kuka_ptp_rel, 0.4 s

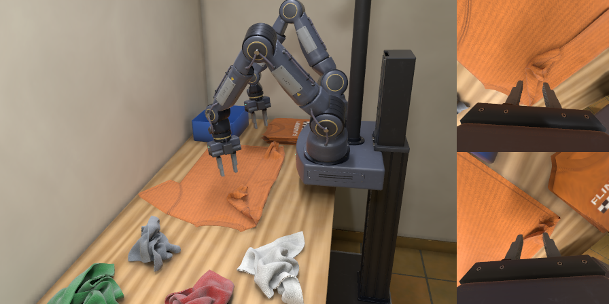R joints -12 32 -20 117 -10 40 57, 370 -217 141, -14 7 -99, -80 -60 7, 41. L joints -1 37 -2 110 -33 47 -27, 403 228 127, -14 8 -99, -80 -60 7, 41. Torso joints 571. Base. Camera 26 1501 809, 26 -87 -41, -96 -26 -5

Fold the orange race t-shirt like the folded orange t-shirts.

R: PTP_REL {A1 -3.61, A2 -0.10, A3 -6.56, A4 8.39, A5 1.30, A6 -12.02, A7 12.87}
L: PTP_REL {A1 2.23, A2 -1.28, A3 0.51, A4 8.48, A5 -7.80, A6 -10.28, A7 -8.42}
